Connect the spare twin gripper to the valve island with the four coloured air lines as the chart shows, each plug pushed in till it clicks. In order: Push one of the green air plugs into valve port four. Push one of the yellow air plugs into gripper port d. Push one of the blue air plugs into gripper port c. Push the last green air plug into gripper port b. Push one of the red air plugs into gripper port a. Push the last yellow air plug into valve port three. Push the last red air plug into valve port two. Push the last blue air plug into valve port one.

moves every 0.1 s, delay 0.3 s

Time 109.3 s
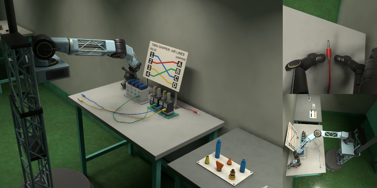C525 R464778912472584547565481573023t500476658i530624657m500522660r470624657e456659785

hold
R500500500500502500500
R500501500500503500500
R500502500500503500500
R500504500
R500505500
R500506500
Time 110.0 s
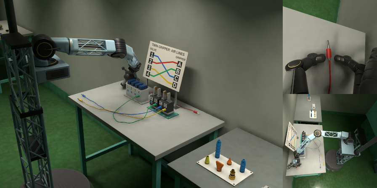C525 R464779912473584547567481571023t500476658i530624657m500522660r470624657e456659785

R500506500
R500499500
Rt500499501
hold
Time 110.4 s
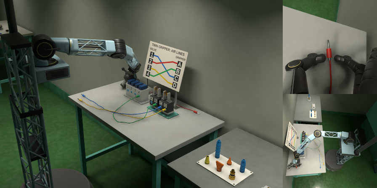C525 R464780913474584548568481571023t500476658i530624657m500522660r470624657e456660786

hold
hold
hold
hold
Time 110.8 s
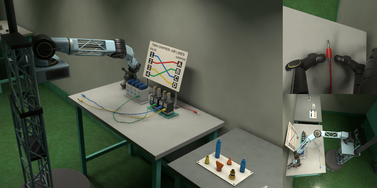C525 R464780913474584548568481571023t500476658i530624657m500522660r470624657e456659786

Rt500502500m500498500
Rt500505500m500495500
Rm500495500
Rt500504500m500495500
Rt500503500m500495500
Rt500503500m500495500
Rt500504500m500495500
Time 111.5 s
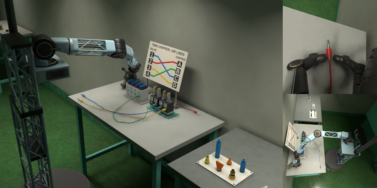C525 R464780913474584548568481571015t500480658i530624657m500518660r470624657e456659786

Rt500504500m500495500
Rt500501498m500496497r500499501
Rt500505495i500497503m500488492r500494505
Rt500510493i500493506m500482488r500493506
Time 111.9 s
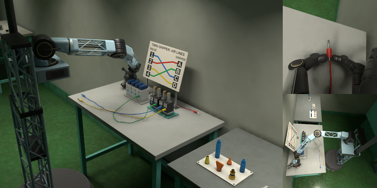C525 R464780913474584548568481571009t500482659i530624657m500514661r470624657e456659786

Rt500512493i500491508m500482489r500492506
Rt500513493i500492506m500481489r500492506
Ri500492506r500492506
Rt500513492i500494505r500492505
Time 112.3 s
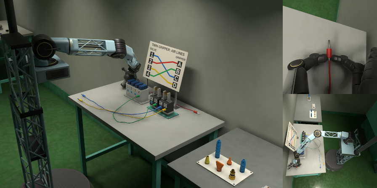C525 R464780913474584548568481571008t500481658i530620661m500513660r470619662e456659786

Rr500492505
Ri500499500r500492505
Ri500498501r500492505
Ri500495503r500492505
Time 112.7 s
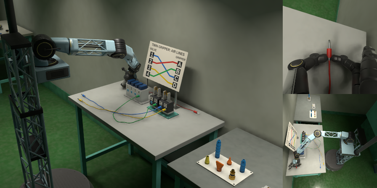C525 R464780913474584548568481571008t500482659i530609670m500513660r470609669e456659786

Ri500494503r500493503
hold
Ri500496502
Ri500495502r500495502
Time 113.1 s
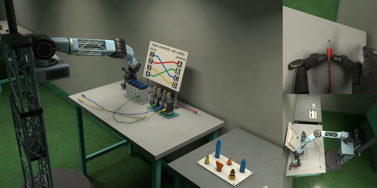C525 R464780913474584548568481571008t500482659i530605672m500513660r470601674e456659786

hold
hold
R499497499i500497501
R498492499
R496482498499501500500
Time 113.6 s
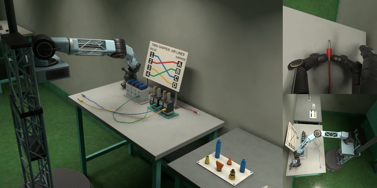C525 R464780913474584548568481571008t500482659i530598675m500513660r470598674e456659786

R493472497498501499500
R489461496497501497500
R485454495496500496500e501443501
R482449494495500496500e499442501
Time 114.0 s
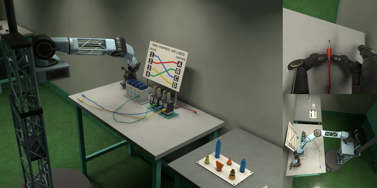C525 R464777912474584548568481571008t500482659i530595676m500513660r470595676e457655785

R481448492495500497500e495440502
R481446493495500497500e489436505
R480446493494500496500e484436506
R480445494494501496500
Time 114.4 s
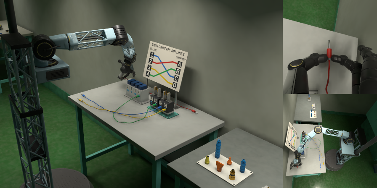C525 R458759910479587544568481571008t500482659i530595676m500513660r470595676e458633785

R481445493495501496500
R480445493495500497500
R480445493495500497500e479450497
R480445493495500498500
